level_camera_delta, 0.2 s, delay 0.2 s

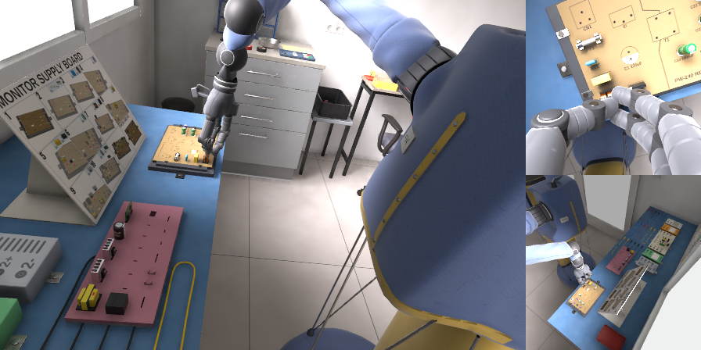R -74 466 834, -12 99 -3, 35 7 93, 0, tips 0 -5 172, 15 7 176, -15 6 177. Camera 531, 9 53 84, 99 -17 0

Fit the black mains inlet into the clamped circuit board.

R498480494500499500514t500482503i500514502m500516502
